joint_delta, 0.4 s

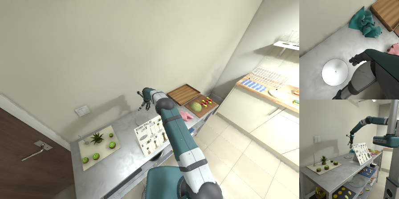R joints -25 68 54 54 68, 651 313 196, -38 44 -81, 62 -53 -58, 96, tips 15 -12 123, 21 106 124, 4 106 125. Torso joints 888. Base. Camera 21 182 963, 71 8 -70, 11 -99 0

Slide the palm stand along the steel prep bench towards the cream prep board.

R499496500504501500t500500500i500500500m500500500 T464 B500500500
